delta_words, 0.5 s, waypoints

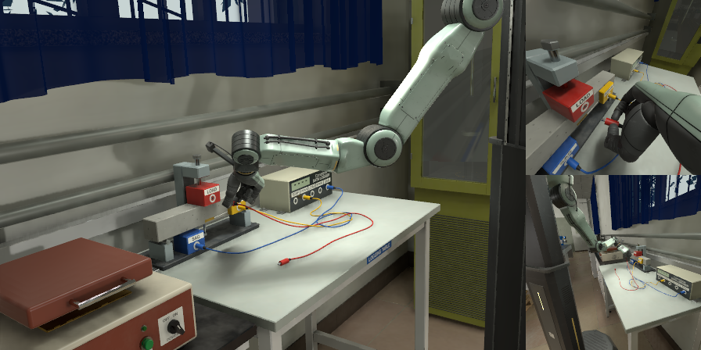R -113 398 1396, -44 87 20, 47 3 88, 0, tips 22 41 128, 25 67 131, 8 54 76, -14 52 68. Base. Camera 1387, -1 22 98, 100 6 0

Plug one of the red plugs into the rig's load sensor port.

R left 21 up 7 away 16 tipnear 7 cw 12 tipright 2 close 1t502510495i502490494m500499501r500500500
